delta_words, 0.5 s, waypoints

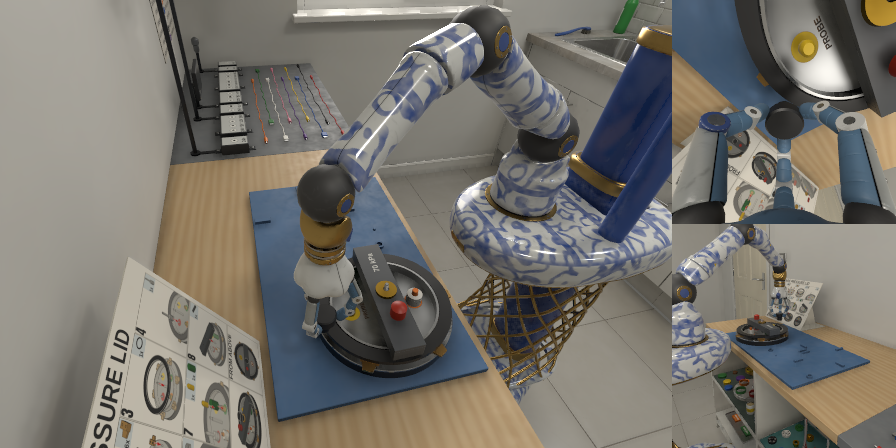R -8 532 389, -1 100 -1, 62 0 -78, 39, tips 0 -27 146, 24 14 146, -23 13 146. Base. Camera 639, 2 64 76, 100 -3 0

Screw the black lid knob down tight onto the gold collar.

R right 95 up 39 away 60 tipaway 1 ccw 59 close 15t500512495i485491494m513492494 B500500500
